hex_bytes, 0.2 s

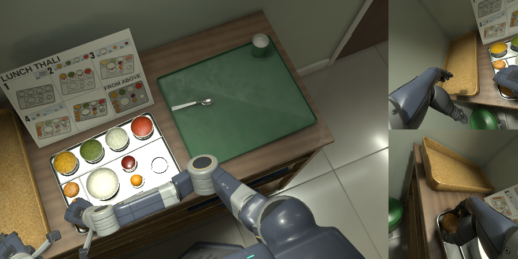R -349 1342 180, 0 100 0, -94 0 35, 35, tips 16 12 124, 15 81 126, 6 43 72, -10 40 63, -22 40 55. L -446 1170 82, 0 100 0, 80 0 -60, 96, tips 15 12 123, 21 -106 124, 4 -106 125, -13 -107 122, -28 -104 102. Base. Camera 1369, 0 94 34, 100 0 0

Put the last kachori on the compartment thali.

7FA7F777D800800800A278008008007FE7FD7F380080680C8017FF80C80380580E800800800800800800000800800800800800800800800800800800800800800800800800800
